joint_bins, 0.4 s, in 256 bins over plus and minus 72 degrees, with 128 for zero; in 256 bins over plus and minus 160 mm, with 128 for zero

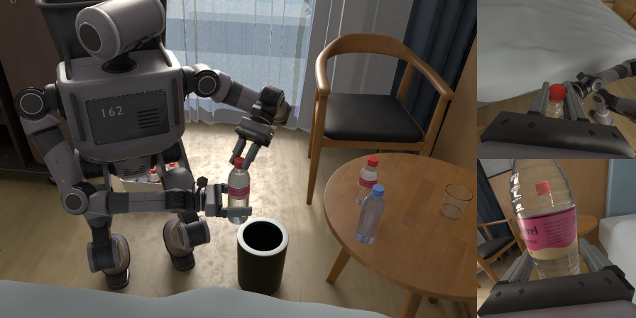R joints 32 -9 -68 75 -113 10 -41, 381 280 693, 26 96 -3, 96 -26 -1, 88. L joints 7 59 18 133 -86 79 -12, 377 259 834, 47 -62 -63, -80 -60 0, 30. Torso joints 152. Camera 1227 -74 1533, -75 29 -60, 35 94 2

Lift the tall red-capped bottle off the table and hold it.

128 128 128 128 128 128 128 225 128 128 128 128 128 128 128 62 128
